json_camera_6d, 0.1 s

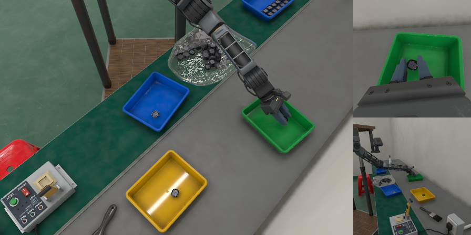R 433 5 1139, 63 67 38, -53 74 -41, 29. Camera 1052, 0 -48 -88
{"arm": {"position": [0.433, 0.005, 1.139], "rotation": [0.562, -0.058, -0.825, -0.532, 0.738, -0.414], "gripper": 0.029}}

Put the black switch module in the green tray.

{"arm": {"position": [0.433, 0.007, 1.143], "rotation": [0.562, -0.058, -0.825, -0.532, 0.738, -0.414], "gripper": 0.001}}
